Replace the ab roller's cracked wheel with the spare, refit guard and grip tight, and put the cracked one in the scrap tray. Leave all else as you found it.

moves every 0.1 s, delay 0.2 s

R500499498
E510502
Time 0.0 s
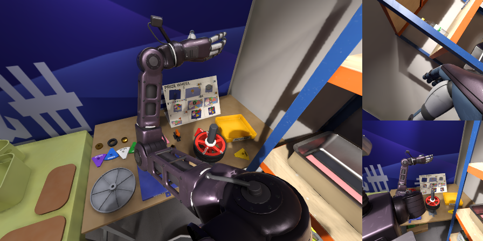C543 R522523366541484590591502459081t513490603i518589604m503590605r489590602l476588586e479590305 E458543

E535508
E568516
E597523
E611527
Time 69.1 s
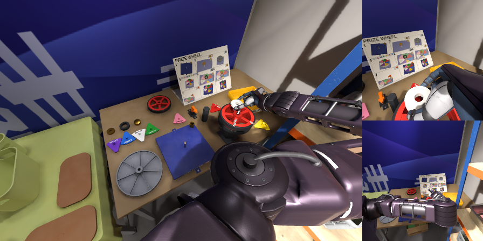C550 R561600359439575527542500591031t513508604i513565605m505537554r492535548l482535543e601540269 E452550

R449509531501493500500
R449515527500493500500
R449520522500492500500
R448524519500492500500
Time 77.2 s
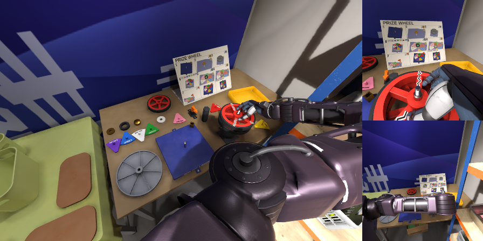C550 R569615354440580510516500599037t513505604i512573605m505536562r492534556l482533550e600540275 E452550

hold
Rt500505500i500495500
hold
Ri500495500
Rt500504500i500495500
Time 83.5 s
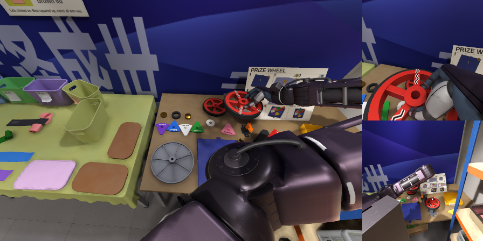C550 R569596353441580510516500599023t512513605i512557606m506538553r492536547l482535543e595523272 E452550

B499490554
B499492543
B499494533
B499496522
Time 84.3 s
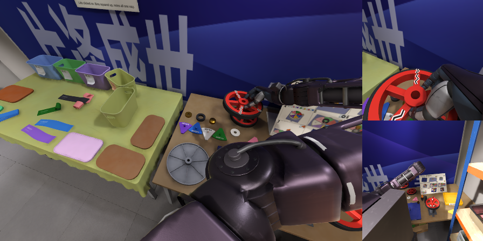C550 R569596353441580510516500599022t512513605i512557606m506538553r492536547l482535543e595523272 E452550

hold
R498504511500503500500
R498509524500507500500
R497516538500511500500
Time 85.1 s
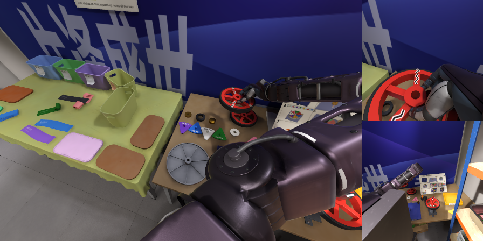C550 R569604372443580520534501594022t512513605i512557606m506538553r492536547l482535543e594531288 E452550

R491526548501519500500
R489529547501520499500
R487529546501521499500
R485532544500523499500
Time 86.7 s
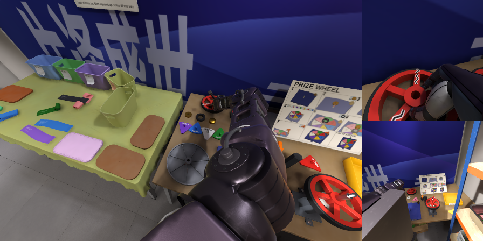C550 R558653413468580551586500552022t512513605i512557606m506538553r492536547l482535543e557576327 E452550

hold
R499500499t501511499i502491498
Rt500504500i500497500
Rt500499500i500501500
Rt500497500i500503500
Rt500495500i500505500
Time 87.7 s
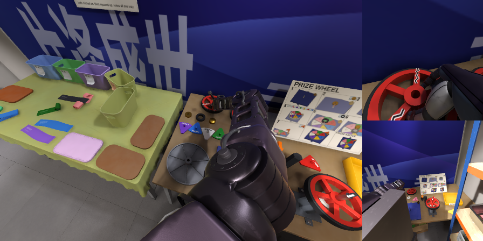C550 R558654413469580551585500552040t512502604i512572605m506537557r492535549l482534545e557577327 E452550

R500490499r500500503l500500504
R500481499m500500502r500500502l500500505
R499472499r500499503l501500503
R502465498500501500500r500500501l501500500
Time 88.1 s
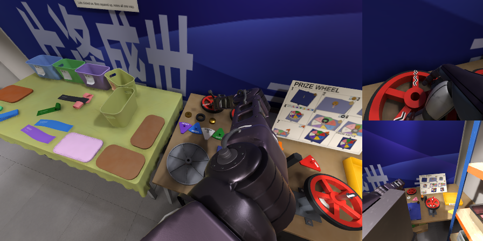C550 R558650413469580551586500552039t512504604i512574605m506537561r492534554l482533551e560574326 E452550

R516464495499505499500r500500501
R533469490497510498500
R547479481496514498500l500500499
R553487471495517498500
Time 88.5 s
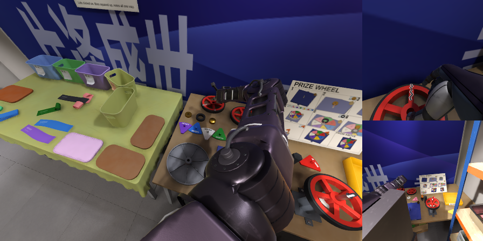C550 R564637412474581552589500546038t512505604i512574605m506536562r492534555l482533551e568563324 E452550

R554492462494518498500
R549493455494518498500
R543493449494518498500
R537494446494516499500e519476481
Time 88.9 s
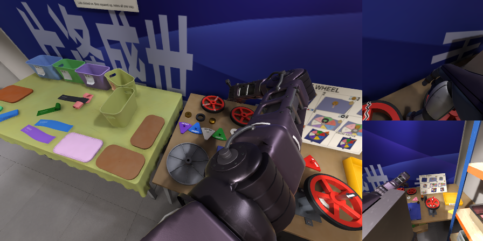C550 R586633398488586550597500523038t512505604i512574605m506536562r492534555l482533550e576553319 E452550

R528495451495513499500e515480483
R520497462496510500500
R510498478
R503500492499502500500
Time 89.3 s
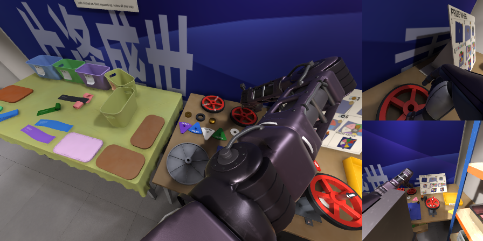C550 R598631379498589546600500505038t512505604i512574605m506536562r492534555l482533550e582544312 E452550

hold
R499500500
hold
R499502501
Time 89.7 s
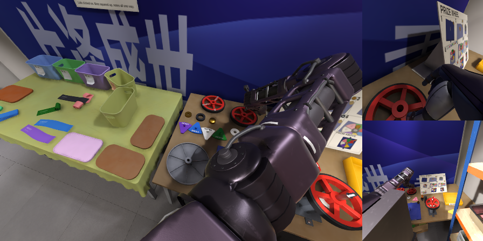C550 R600631377499589545600500503038t512505604i512574605m506536562r492534555l482533550e582543311 E452550

R498508505
R498517509
R498524512
R498528513
R498528513
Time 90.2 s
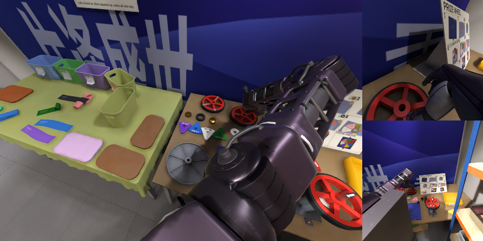C550 R600636380499589545600500503038t512505604i512574605m506536562r492534555l482533550e580548315 E452550

R498526510
R498524506
R499520502
R499515500
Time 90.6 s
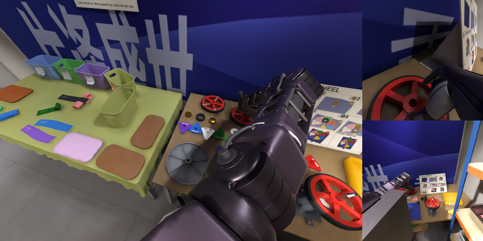C550 R599647384498589545600500503038t512505604i512574605m506536562r492534555l482533550e574559320 E452550

R499509499
hold
hold
hold
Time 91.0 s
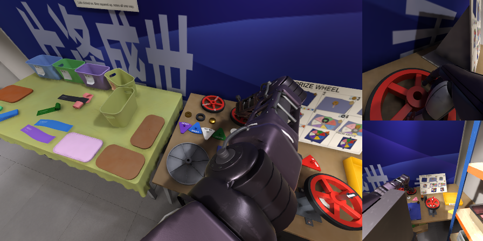C550 R599653385499589545600500503038t512505604i512574605m506536562r492534555l482533550e572563321 E452550

Rt500505500i500495500
hold
Rt500505500
Rt500505500i500495500
Ri500495500
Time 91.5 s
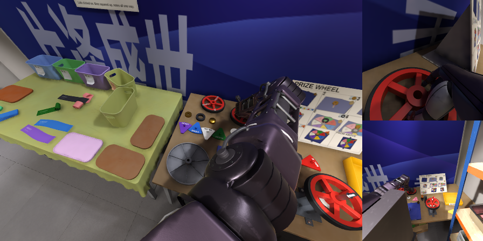C550 R599653385499589545600500503033t512508604i512570605m506536562r492534555l482533550e572563321 E452550

Rt500504500i500495500
Rt501504500i501495500
Rt501504500i501494500
Rt500504500
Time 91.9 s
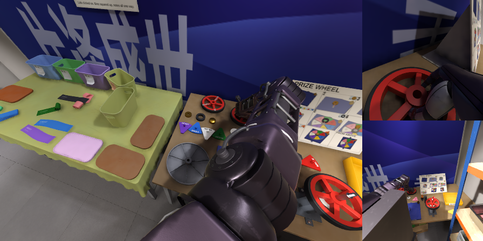C550 R599653385499589545600500503026t512512604i512565605m506536562r492534555l482533550e572563321 E452550

Rt500504500i500495500
Rt500501500i500498500
Rt501505500i501494499m500500499r500500499l500500499
R499500499500499500500m500500497r500500497l500500498
Rt500507499i500493498
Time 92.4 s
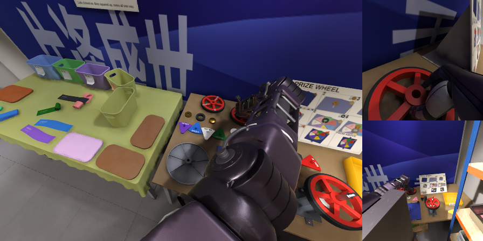C550 R599653385499589545600500503021t513515604i513561606m506536562r492534555l482533550e572563321 E452550

Ri500493499m500500497l501500498
Rt500507499m500500497r500500498l501500498
Ri501493499r500500498
Rt500507499m500500498r500500498l500500498
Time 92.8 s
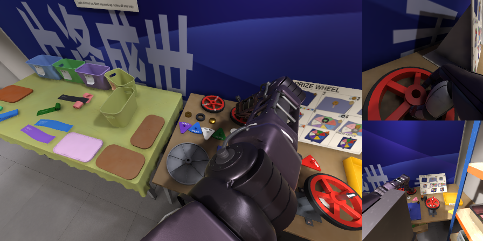C550 R599653385498589545600500504020t513516604i512560605m506537558r492534552l483533548e572563321 E452550

Rm500501498r500501498
R499495500t500508499i501492499l500501498
R499488500
R500477500i501492498m500500499r500501499
R499466499t501509499i501491498r499501499l500501499
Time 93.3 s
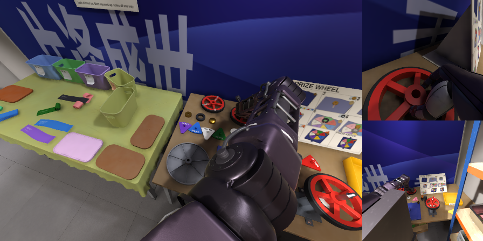C550 R599651385498589545600500504020t512516604i513560606m506537555r492535550l482534545e573561321 E452550

R499455498m500500499r499501498
R499448499t501511498i501490498m500500499l500501499
R500445499t502512497i502489497l500500499
R499444500500500500500t502513497i502488497m500500499l500500499
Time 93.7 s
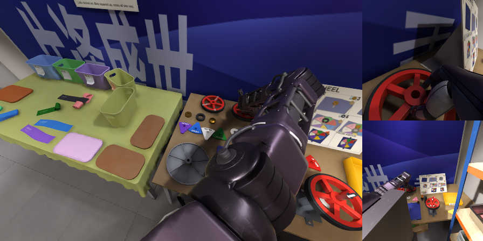C550 R599638385498589545600500504020t512516605i513559605m506537554r491536548l482535544e579549316 E452550

R499445500e514476480
R499445500
R499444499
R499444499
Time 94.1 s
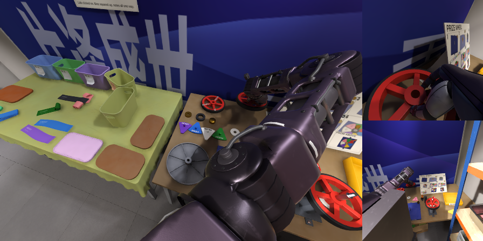C550 R599616385499589545600500504019t512516604i513559605m506537553r491536547l482535543e585538307 E452550

R498444500
R499444500
R499450500
R499459500
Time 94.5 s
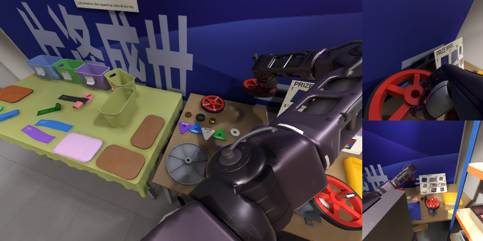C550 R599593385498589545600500504019t512516604i513559605m506537553r491536547l482535543e587530300 E452550

R498473500
R499487499
hold
hold
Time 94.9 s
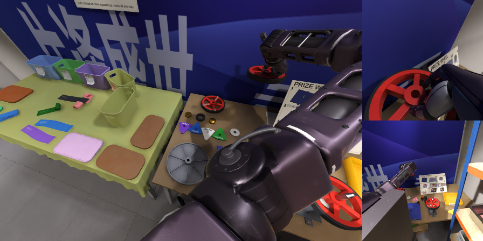C550 R599579385498589545600500504019t512516604i513559605m506537553r491536547l482535543e587527298 E452550

R498499500
hold
B500501494
B499503484
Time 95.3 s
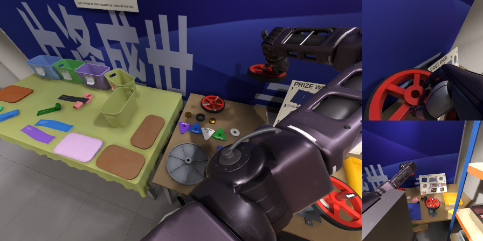C550 R599579385498589545600500504019t512516604i513559605m506537553r491536547l482535543e587527298 E452550

B498506472
B497509460
B497511450
B496512442
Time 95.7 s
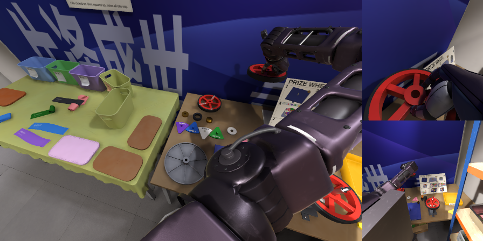C550 R599579385498589545600500504019t512516604i513559605m506537553r491536547l482535543e587526297 E452550

B496514435
B496515429
B496516424
B496516422
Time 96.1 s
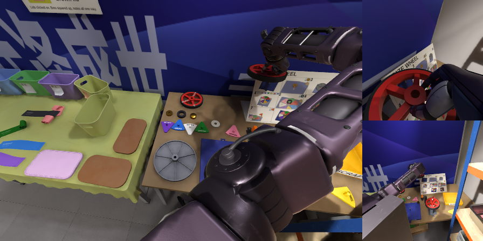C550 R599579385498589545600500504019t512516604i513559605m506537553r491536547l482535543e589526295 E452550

B496517421
B495517421
B495516424
Rt503512498i501488497 B496515430
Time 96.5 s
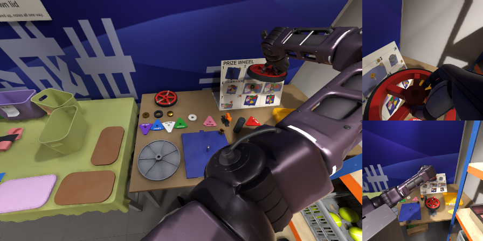C550 R599579385498589545600500504019t512516604i513559605m506537553r491536547l482535543e589526294 E452550

B497514436
B497512445
B497510453
B497507463
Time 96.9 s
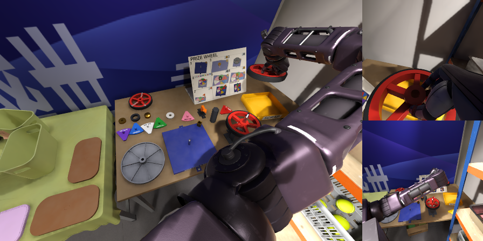C550 R599579385498589545600500504020t514516604i513559605m506537553r491536547l482535543e588527296 E452550

B498505475
B499503487
Rt500513498
hold
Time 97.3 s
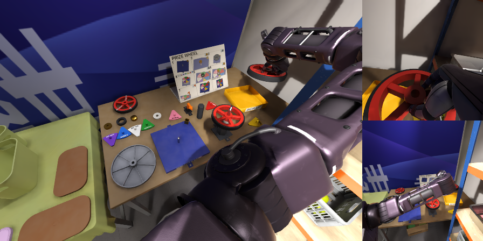C550 R599579385498589545600500504020t514516604i512559605m506537553r491536547l482535543e587527298 E452550

hold
hold
hold
R491503497500494500500
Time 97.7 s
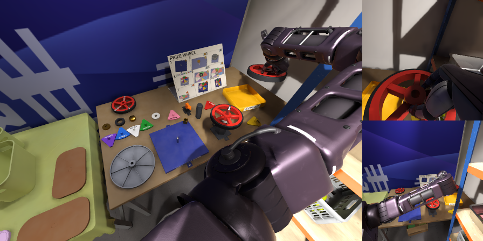C550 R599579385498589545600500504019t513516605i512559605m506537553r491536547l482535543e587527298 E452550

R482508495500487500500
R472514490500480500500
R465516485500475500500
R460518479500473500500
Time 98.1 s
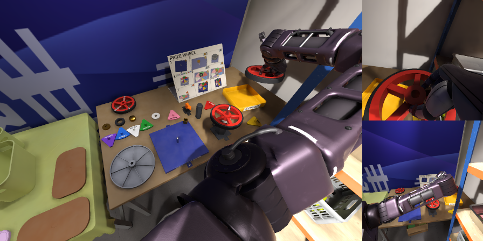C550 R593582383491589544598500519019t513516605i512559605m506537553r491536547l482535543e589526295 E452550

R457518474500473501500
R457517470500475501500
R458516467500477500500
R459515465500480500500
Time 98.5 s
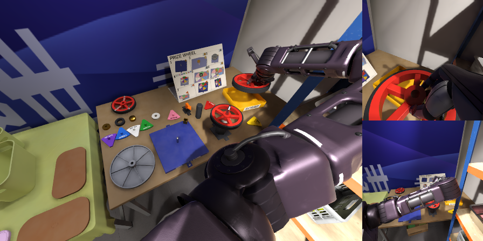C550 R578589375478589540587500550019t513516605i512559605m506537553r491536547l482535543e592525287 E452550

R462515466500482501500
R472515475499486501500
R483516485499492500500
R491511494
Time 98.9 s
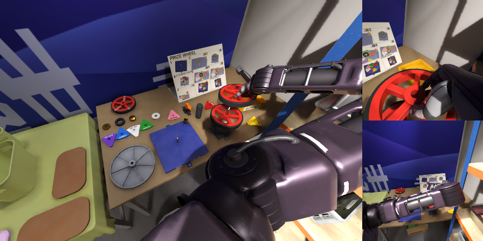C550 R563595362467589533570500571019t513516605i512559605m506537553r491536547l482535543e595526281 E452550

R496504498500499500500
hold
Rt500512497
hold
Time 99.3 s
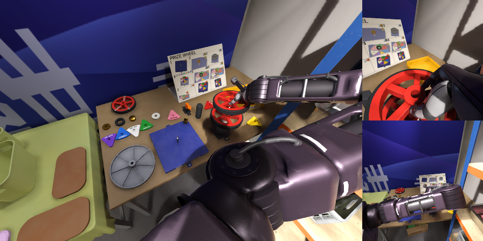C550 R560599359466589530567500575019t513516605i512559605m506537553r491536547l482535543e595528281 E452550

R499500500501500501500
R500501499502500502500
R501501498504500504500
R501501498505500506500
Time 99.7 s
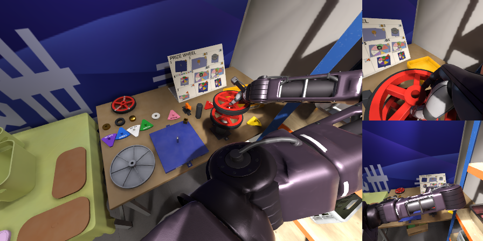C550 R560599359465588531566500575019t512516604i512559605m506537553r491536547l482535543e596529280 E452550

R501503498505500506500
R501507498504500504500
R499511499502500502500
R499513499
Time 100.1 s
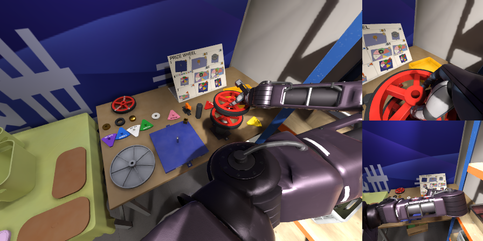C550 R561601359458583537566500575020t512516604i512559605m506537553r491536547l482535543e598534276 E452550

R498514500
R499515500
R499517500
R499520499500500500500
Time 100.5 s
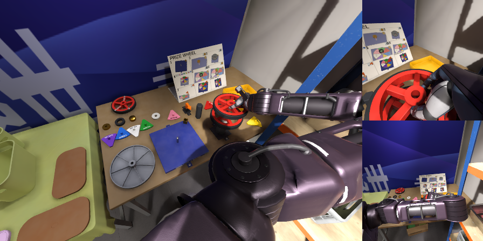C550 R561607359458583537566500575019t512516604i512559605m506537553r491536547l482535543e599539277 E452550

R498519499
R498515499
R498509499
R499504499
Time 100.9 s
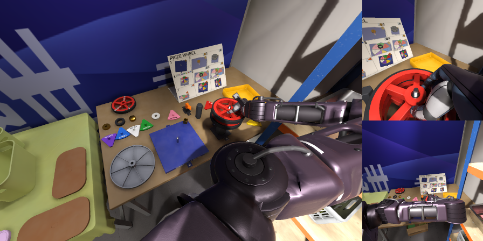C550 R561614359458583537566500575019t512516604i512559605m506537553r491536547l482535543e599545279 E452550

hold
hold
Rt501506499i501494499
Rt499500500i500499500
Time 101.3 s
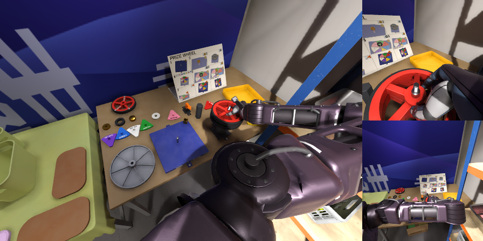C550 R561616359458583537566500575021t511515604i512560606m506537553r491536547l482535543e599545279 E452550

Rt500498500i500502500
Rt500496500i500504500
R498500500t500490500i500512500m500499502r500500501l500500501
Rt501490500i500513500m500500505r500499504l500499503
Rt501493500i500509500m500499506r500499503l500499502
Rm500500505r501497504l501499504
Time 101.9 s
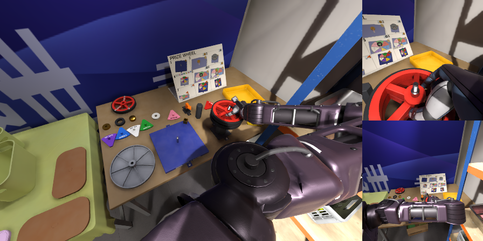C550 R561616359458583537566500575034t512507604i512570606m506537555r491535549l481535544e599545280 E452550

Rm500500504r500498503
Rm500500503r500499503
R499495500l500500501
R499488500r500500501l500500501
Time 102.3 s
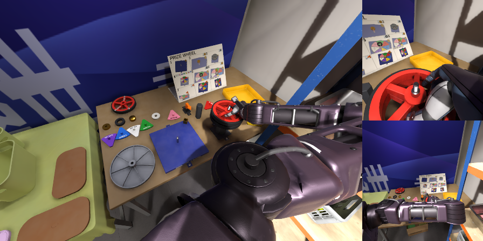C550 R561616359458583537566500575038t512504604i512573606m506537561r492533553l482534548e599545280 E452550

R499478500r500500501l500500501
R498470499
R490467503500498500500i500501500r500501501
R476471508501494501500
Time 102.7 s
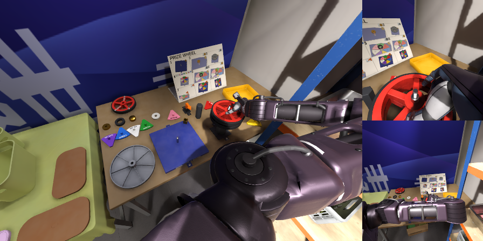C550 R561606359458583537566500575038t513504604i512573606m506536562r492533554l482534549e599540278 E452550

R461481515501489502500t500498500i500502499
R449492520502485502500
R443503523502484502500t500497500i500503500l500499501
R441511523502484502500
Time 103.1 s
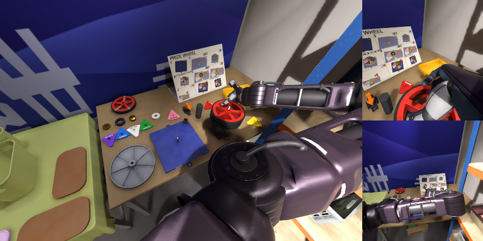C550 R547600364452581532556500583040t512503604i512575605m506536562r492534555l482534549e597536285 E452550

R443518522501484502500t500498500i500502500
R444523521501484502500l501500500
R445526520501485502500t500498500i500501500
R446528520501485502500
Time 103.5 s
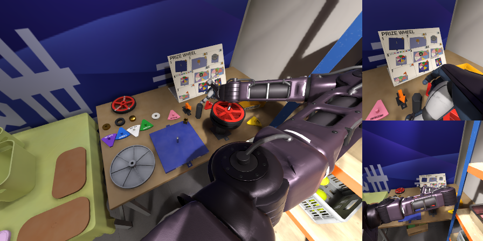C550 R524606373443579521536500593044t512501604i512578605m506536562r492534555l482533550e589545303 E452550

R447530520501485503500t500498500i500502500
R448531520501485503500
R448531519501486502500i500502500
R448532519501486502500t500499500
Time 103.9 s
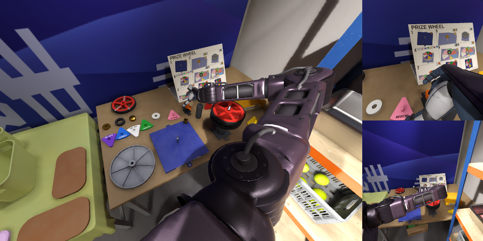C550 R502618380437577509515500599047t512499604i512579605m506536562r492534555l482533550e576554319 E452550

R449531520500486502500t500499500i500502500
R449531520500486502500t500499500
R456527517500488502500t500499500
R467522512501491501500
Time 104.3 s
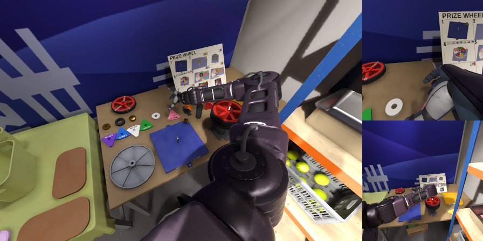C550 R479632389434575495492501600049t512497604i512582605m506536562r492534555l482533550e556564330 E452550

R482513507501495501500
R493506502
hold
hold
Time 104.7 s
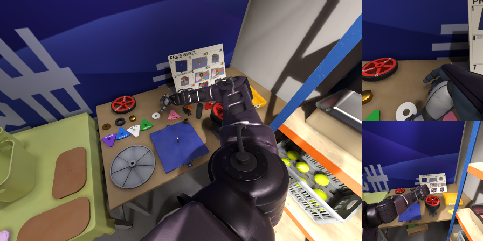C550 R472638391433574490486500599050t512497604i512582605m506536562r492534555l482533550e545569333 E452550

hold
hold
R501499499
R502499499
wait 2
